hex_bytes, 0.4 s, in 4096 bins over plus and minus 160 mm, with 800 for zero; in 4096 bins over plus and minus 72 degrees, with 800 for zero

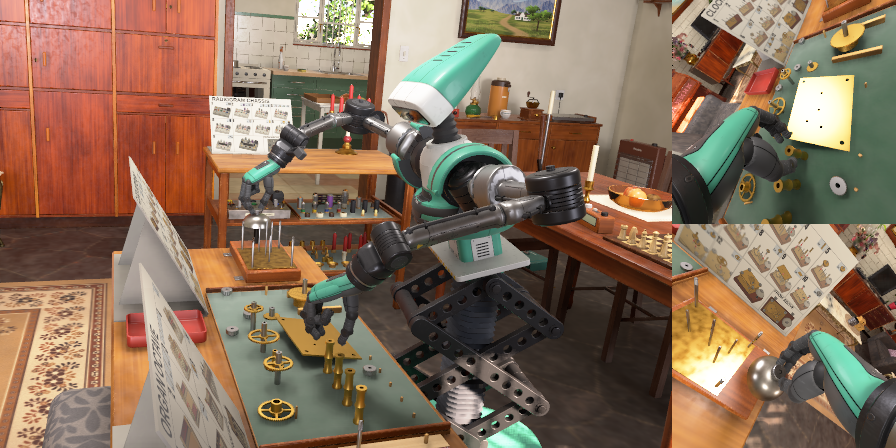R -183 468 1736, 0 100 0, -92 1 -40, 10, tips 7 34 122, 22 62 125, 7 58 124, -10 43 56, -22 42 51. L 29 513 1075, 0 100 0, 88 0 -47, 31, tips 15 -24 124, 23 -70 125, 6 -70 125, -10 -40 66, -21 -39 60. Base. Camera 595, 2 27 96, 100 -8 0

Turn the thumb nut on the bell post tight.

800800800800800800FFF8008008008008008008008008008008008008008008008008038E6800800800ACA800800800800800800800800800800800800800800800800800800
